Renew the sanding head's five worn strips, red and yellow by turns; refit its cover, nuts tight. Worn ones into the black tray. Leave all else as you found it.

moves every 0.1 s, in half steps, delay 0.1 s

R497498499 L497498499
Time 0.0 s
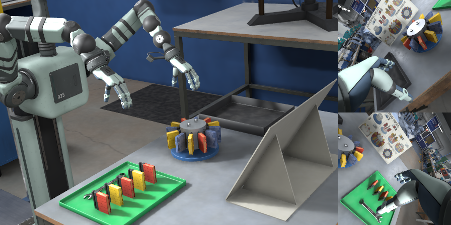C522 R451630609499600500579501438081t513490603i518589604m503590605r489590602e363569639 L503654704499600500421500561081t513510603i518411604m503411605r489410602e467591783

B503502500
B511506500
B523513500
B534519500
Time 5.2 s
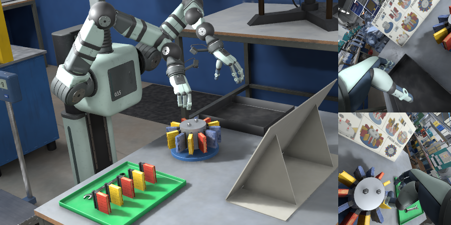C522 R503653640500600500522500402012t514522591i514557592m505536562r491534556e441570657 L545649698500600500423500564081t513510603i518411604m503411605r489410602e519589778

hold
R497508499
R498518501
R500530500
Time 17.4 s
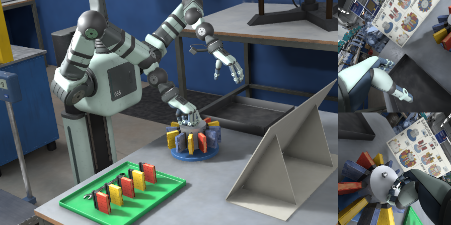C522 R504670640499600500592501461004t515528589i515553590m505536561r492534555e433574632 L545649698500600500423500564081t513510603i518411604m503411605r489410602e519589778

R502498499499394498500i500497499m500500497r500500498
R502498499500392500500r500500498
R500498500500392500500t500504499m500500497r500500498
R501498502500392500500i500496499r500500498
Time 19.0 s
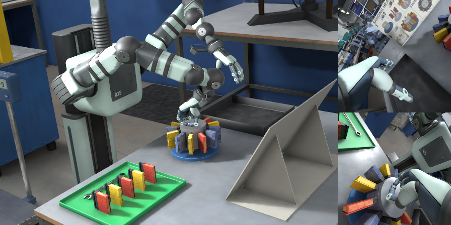C522 R505670641500600500410500543002t515530590i515551591m506538553r491536547e461596640 L545649698500600500423500564081t513510603i518411604m503411605r489410602e519589778

R496500500499468498500
R496500500500486500500
hold
hold
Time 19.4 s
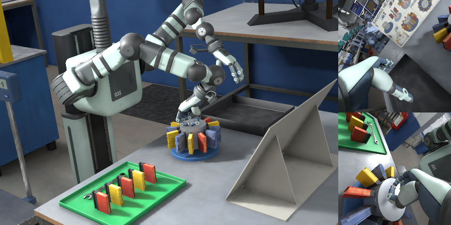C522 R505670641500600500401500517002t516530590i515551591m506538553r491536547e463596647 L545649698500600500423500564081t513510603i518411604m503411605r489410602e519589778

hold
R496500500499502498500t500503498i501498499
R496500500499506498500t500501500i500499500
R494500499500524500500t500499500i500501500
R496500498500548500500
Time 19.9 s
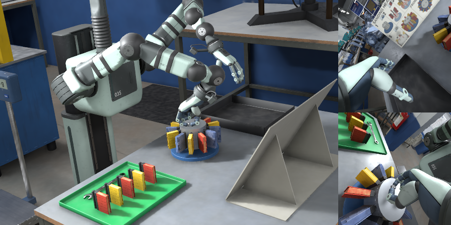C522 R504670641500600500402500518003t516529590i516551591m506538553r491536547e463596647 L545649698500600500423500564081t513510603i518411604m503411605r489410602e519589778

R499500498502576499500t500499500i500502500
R499500498502598499500
R498500497502608499500t500496501i499505500
R497498499502610499500t501495501
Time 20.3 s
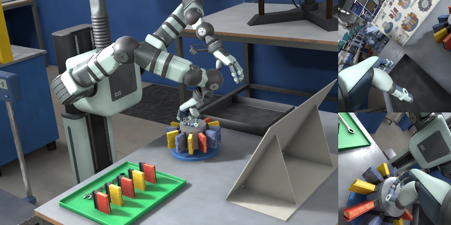C522 R505670641500600500424500565005t515528590i515553591m506538553r491536547e458596634 L545649698500600500423500564081t513510603i518411604m503411605r489410602e519589778

R497498499502610499500t501495501i499504500
R499500498502608499500i500501500
R498500497502608499500t500498500i500499500
R496500498502608499500
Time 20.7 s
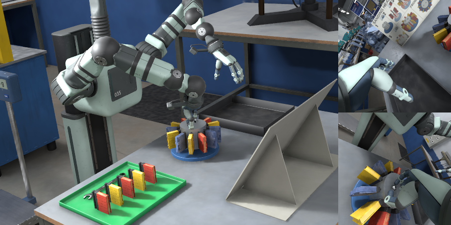C522 R505670641500600500495500600011t515524590i514557591m506538553r491536547e443591620 L545649698500600500423500564081t513510603i518411604m503411605r489410602e519589778

R496500498502608499500e426480466
R496500498502610499500t501499500i500499500
R497500499502610499500
R497500499500608500500t501500501
